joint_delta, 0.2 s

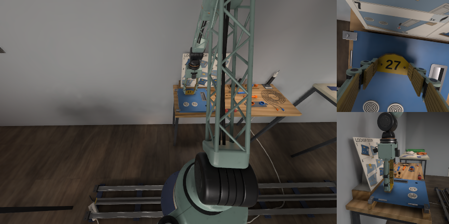R joints 31 45 105 -1 30 -2, 684 -395 84, -1 -1 -100, -46 -89 1, 79. Torso joints 149. Base. Camera 48 174 774, 56 -30 -77, -47 -88 0

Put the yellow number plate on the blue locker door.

R502502502514493486491 B500500500
